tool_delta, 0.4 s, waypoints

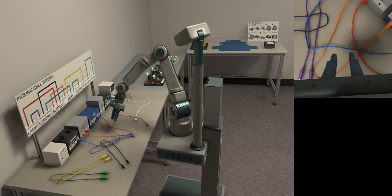R -297 879 1516, -35 90 -27, -63 -1 78, 26. Base. Camera 980, -3 44 90, 100 8 0

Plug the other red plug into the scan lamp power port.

R425467451531501440500 B500500500
